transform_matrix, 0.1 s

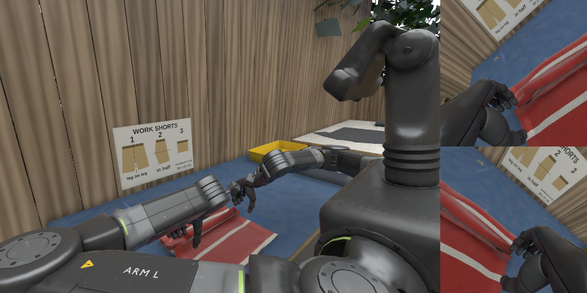R 482 -126 77, 9 0 -100, 100 0 9, 46, tips 15 17 124, 21 77 125, 4 78 125, -13 77 122, -27 80 109. L 477 116 77, 9 0 -100, -100 0 -9, 46, tips 15 -16 124, 21 -77 125, 4 -77 125, -13 -78 121, -28 -80 109. Base. Camera 15 406 491, 71 -65 -26, -68 -73 -3
right matrix: -0.001 0.996 0.088 0.482 1.000 0.001 -0.003 -0.126 -0.003 0.088 -0.996 0.077; gripper: 0.046; thumb: 0.015 0.017 0.124; index: 0.021 0.077 0.125; middle: 0.004 0.078 0.125; ring: -0.013 0.077 0.122; little: -0.027 0.080 0.109
left matrix: -0.003 -0.996 0.089 0.477 -1.000 0.003 0.005 0.116 -0.005 -0.089 -0.996 0.077; gripper: 0.046; thumb: 0.015 -0.016 0.124; index: 0.021 -0.077 0.125; middle: 0.004 -0.077 0.125; ring: -0.013 -0.078 0.121; little: -0.028 -0.080 0.109
base: 0.000 0.000 0.000

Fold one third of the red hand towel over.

right matrix: 0.000 0.986 0.165 0.492 1.000 0.001 -0.002 -0.126 -0.002 0.165 -0.986 0.064; thumb: 0.015 0.016 0.124; ring: -0.013 0.078 0.122
left matrix: -0.002 -0.986 0.167 0.486 -1.000 0.003 0.004 0.112 -0.005 -0.167 -0.986 0.064; ring: -0.012 -0.078 0.121
